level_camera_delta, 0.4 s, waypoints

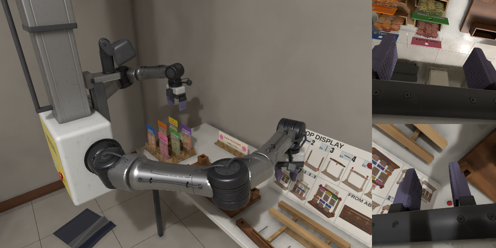R 324 581 749, -1 100 -6, -100 0 6, 40. L -68 497 1247, 0 100 0, 59 0 -80, 94. Camera 801, -2 44 90, 100 4 0

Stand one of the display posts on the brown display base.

R553591429504447501500 L500500500
